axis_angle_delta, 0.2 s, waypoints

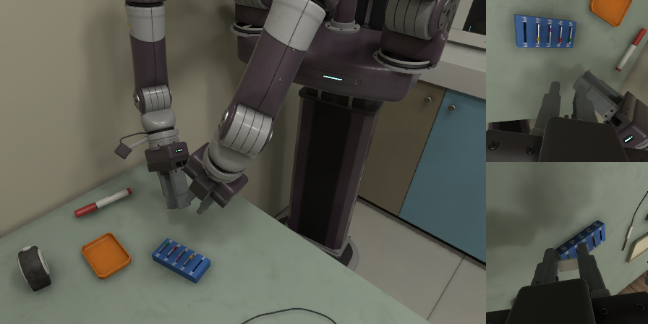R 487 -107 78, 30 46 -84, 4 87 49, 29. L 510 -25 143, 0 -47 -88, 0 -88 47, 20. Camera 863 316 614, -65 -44 -62, -56 83 0

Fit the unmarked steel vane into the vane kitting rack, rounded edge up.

right position: 0.3 0.3 0.5; rotation: 0.12 -0.52 0.85 13.0; gripper: 1.9
left position: 0.1 -0.3 0.0; rotation: -1.00 -0.08 0.00 1.1
